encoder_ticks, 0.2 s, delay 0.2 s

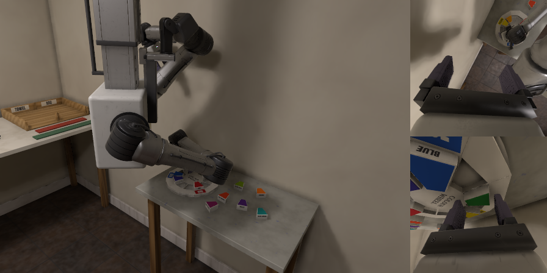R joints 63 -12 -103 107 -138 98 107, 273 179 826, 36 8 -93, -22 97 0, 59. L joints 134 -14 43 137 40 111 -164, 130 374 1297, 50 -4 -87, -39 -90 -18, 94. Torso joints 465. Base. Camera 181 -1030 1534, 12 91 -41, 99 -11 5
2766,1913,876,3265,481,3165,3265,59,3573,1891,2541,3602,2498,3316,181,94,465,0,0,2048

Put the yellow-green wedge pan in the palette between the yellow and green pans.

2788,1978,961,3327,507,3160,3282,59,3573,1891,2541,3602,2498,3316,182,94,465,0,0,2048
